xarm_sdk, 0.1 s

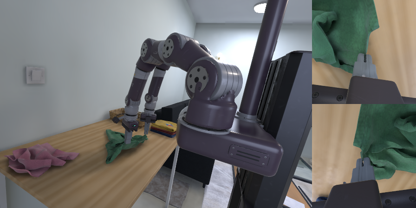R 418 -244 93, 1 0 -100, 90 43 1, 1. L 437 -65 91, 2 -2 -100, -85 52 -3, 2. Base. Camera 39 582 463, 37 -91 -19, -90 -40 14
right.set_servo_cartesian([418.1, -244.3, 92.7, 179.5, 0.0, 115.2])
right.set_gripper_position(13)
left.set_servo_cartesian([437.0, -65.1, 90.8, -178.5, -0.1, -121.6])
left.set_gripper_position(20)
base.move(0.0, 0.0, 0.0)

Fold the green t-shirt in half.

right.set_servo_cartesian([422.0, -245.0, 117.7, 179.5, 0.0, 107.9])
right.set_gripper_position(23)
left.set_servo_cartesian([434.1, -63.2, 111.9, -178.7, -0.3, -113.6])
left.set_gripper_position(27)
base.move(-0.2, 0.0, 0.0)
